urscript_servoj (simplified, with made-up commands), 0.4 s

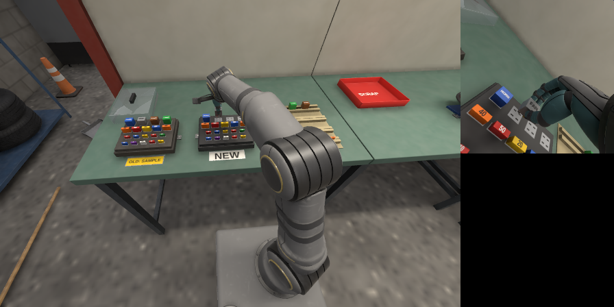R joints -31 15 -13 89 -17 37 29, 569 152 90, 10 0 -99, 99 0 10, 17, tips 13 23 104, 20 53 105, 6 53 105. Torso joints 403. Base. Camera 15 153 505, 62 -5 -78, -8 -100 0
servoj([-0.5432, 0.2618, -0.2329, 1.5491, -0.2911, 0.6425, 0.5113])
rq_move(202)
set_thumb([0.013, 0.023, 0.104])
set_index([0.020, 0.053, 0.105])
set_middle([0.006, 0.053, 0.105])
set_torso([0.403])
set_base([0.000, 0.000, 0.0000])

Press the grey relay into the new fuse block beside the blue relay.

servoj([-0.5524, 0.2663, -0.2360, 1.5807, -0.3059, 0.6107, 0.5353])
rq_move(249)
set_thumb([0.015, 0.043, 0.098])
set_index([0.019, 0.043, 0.102])
set_middle([0.004, 0.044, 0.101])
set_base([0.000, 0.000, 0.0001])
